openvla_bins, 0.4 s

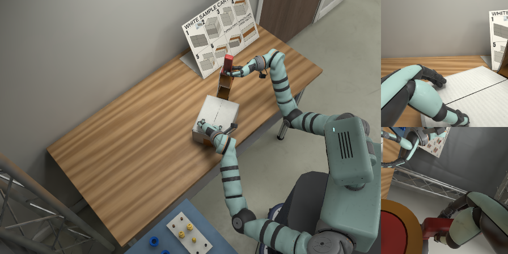R 156 -233 1430, -93 -7 37, -35 53 -78, 16, tips 6 21 103, 17 47 105, 9 53 106. L 93 -10 1505, 23 -21 95, 92 37 -14, 67, tips 18 0 105, 17 -80 106, 5 -79 105. Base. Camera 1419, -4 -49 -87

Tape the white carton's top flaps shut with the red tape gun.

129 122 123 161 138 121 6 129 128 129 128 126 126 128 129 129 128 128 128 128 128 128 219 128 128 128 128 128 128 128 128 128 128 128 128
